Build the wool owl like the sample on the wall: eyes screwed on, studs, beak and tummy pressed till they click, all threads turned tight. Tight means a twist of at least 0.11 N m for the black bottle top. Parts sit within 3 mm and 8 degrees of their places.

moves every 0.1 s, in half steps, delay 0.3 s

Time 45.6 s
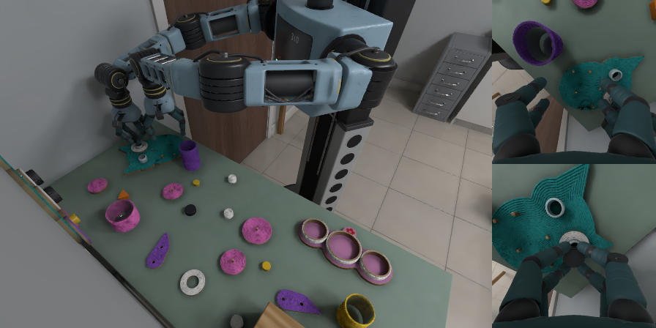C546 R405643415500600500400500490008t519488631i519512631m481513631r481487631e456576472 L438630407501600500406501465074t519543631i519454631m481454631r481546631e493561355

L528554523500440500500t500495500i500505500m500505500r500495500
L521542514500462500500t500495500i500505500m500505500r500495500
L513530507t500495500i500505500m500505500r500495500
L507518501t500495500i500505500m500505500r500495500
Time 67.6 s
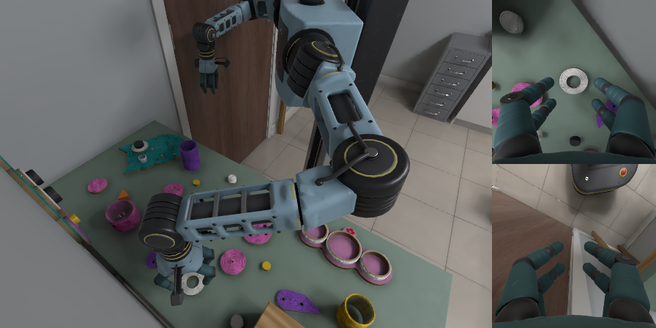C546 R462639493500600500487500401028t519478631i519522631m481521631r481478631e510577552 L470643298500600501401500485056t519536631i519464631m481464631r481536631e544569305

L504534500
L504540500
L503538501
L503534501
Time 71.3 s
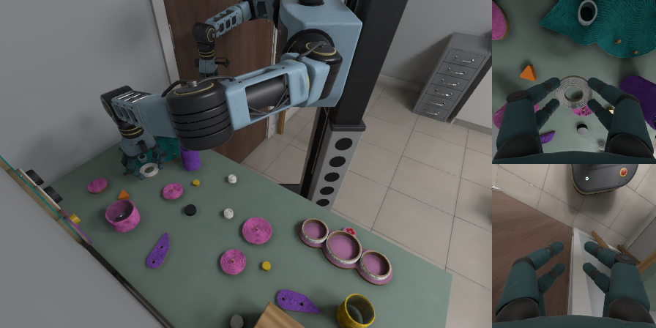C546 R462639493500600501487501401028t519478631i519522631m481521631r481478631e510577553 L426639378501600499580500560038t519527631i519473631m481469631r481529631e485561330

L471526552502552504500
L485528526501528502500
L494522510
L498514501
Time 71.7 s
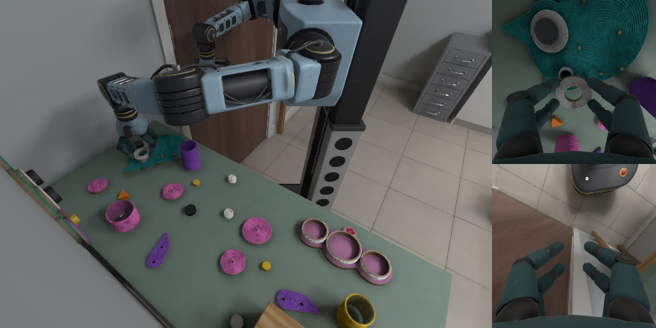C546 R462639493500600500487500401028t519478631i519522631m481521631r481478631e510577553 L416642397501600499600499503038t519527631i519473631m481469631r481529631e473565351

L502506499501500502500
L501502497
hold
hold
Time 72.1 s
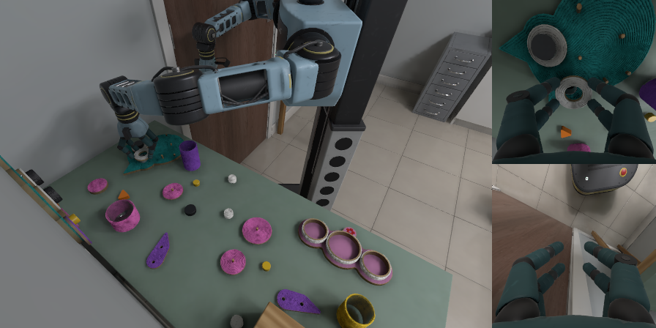C546 R462639493500600500487500401028t519478631i519522631m481521631r481478631e510577553 L415645399500600499600500498038t519527631i519473631m481469631r481529631e472567353

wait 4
L504498498
hold
hold
hold
L496500500
L492502502
L490502503
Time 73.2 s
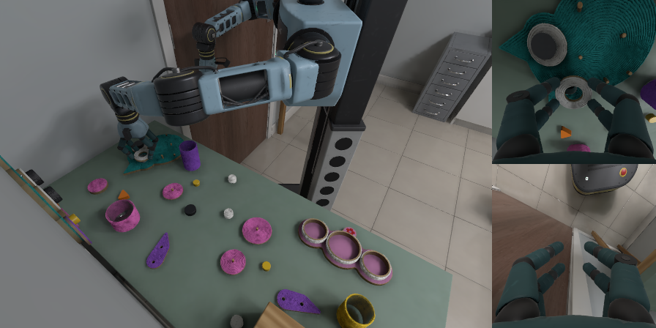C546 R462639493500600500487500401028t519478631i519522631m481521631r481478631e510577553 L415645398500600499600500498038t519527631i519473631m481469631r481529631e472567353

L495504503
L498506501
L502508499
L502510499
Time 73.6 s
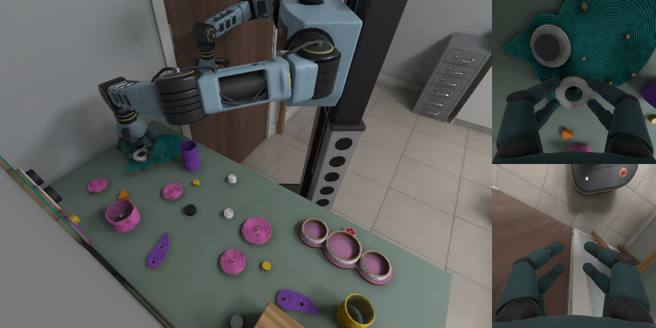C546 R462639493500600500487500401028t519478631i519522631m481521631r481478631e510577553 L413646399500600499600500498038t519527631i519473631m481469631r481529631e472568355

L502510499
L502512499
L502514499
L502518499
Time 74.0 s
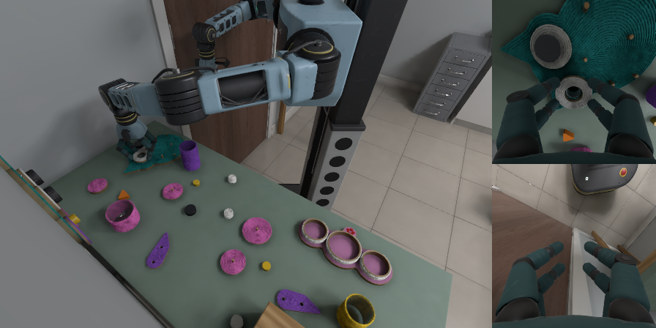C546 R462639493500600500487500401028t519478631i519522631m481521631r481478631e510577553 L413647399500600499600500498038t519527631i519473631m481469631r481529631e472569355

L502518499
hold
L504506498
hold
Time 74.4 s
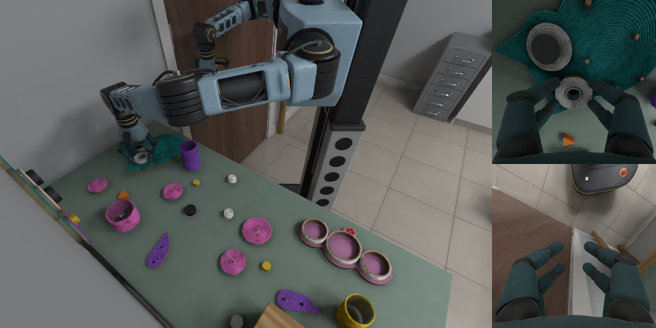C546 R462639493500600500487500401028t519478631i519522631m481521631r481478631e510577553 L413650399500600499600500498038t519527631i519473631m481469631r481529631e472570356

hold
hold
R497500486500494500500t500504500i500496500m500496500r500504500 L502498499t500498500i500506499m500505500r500495500
R489502467500488500500 L502496499t500499500i500502500m500502500r500498500
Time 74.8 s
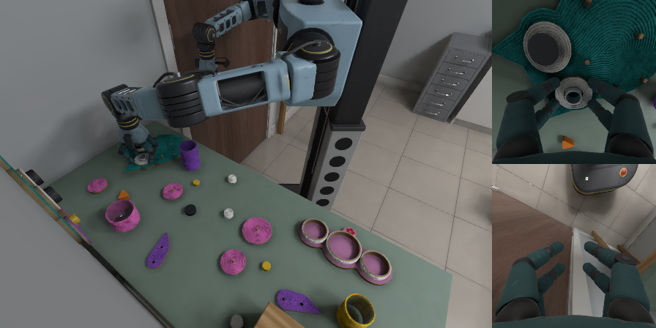C546 R462639493500600500487500401028t519478631i519522631m481521631r481478631e510577553 L413651399500600499600500498038t519527631i519473631m481469631r481529631e472570356

R480506436500474500500t500504500i500496500 Lt500501500i500499500m500499500r500501500
R469508408500462500500t500504500i500496500m500496500r500504500 L501494497t500503500i500497500m500497500r500503500
R457510378500450500500t500504500i500496500m500496500r500504500 L501484497t500505500i500495500m500495500r500505500
R449512357500442500500t500504500i500496500m500496500 L506470494502494499500
R445512346499436503500t500504500i500496500m500496500r500504500 L522452477502470499500t500504500i500496500m500498500r500502500
